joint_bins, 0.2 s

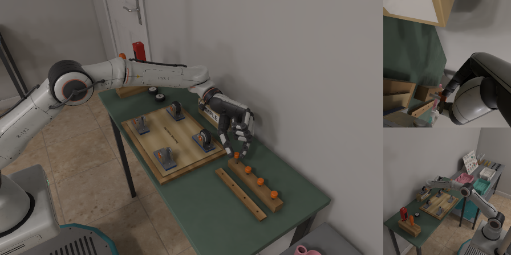R joints 1 53 58 -97 92 8, 749 -259 70, -51 -71 -49, 81 -58 0, 1, tips 21 50 176, 22 82 178, 9 62 95, -14 58 85, -30 58 76. Torso joints 356. Base. Camera 321 -718 665, 39 68 -62, 85 -52 -3

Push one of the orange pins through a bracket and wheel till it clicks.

128 125 126 128 130 123 0 128 128 128 128 128 128 128 128 126 127 129 126 128 129 127 128 128 128 128
